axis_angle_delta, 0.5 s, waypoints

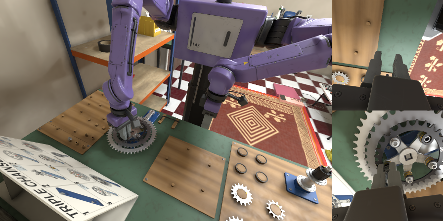R 540 -182 69, 0 0 -100, -98 22 0, 8. L 373 87 127, 0 0 -100, -100 -1 0, 24. Base. Camera 840 99 546, -70 -28 -65, -43 90 8

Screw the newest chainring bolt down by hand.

right position: 0.0 0.0 0.0; rotation: -0.01 0.00 -1.00 44.4; gripper: 0.0
left position: 0.0 0.0 0.0
base: 0.0 0.0 0.0
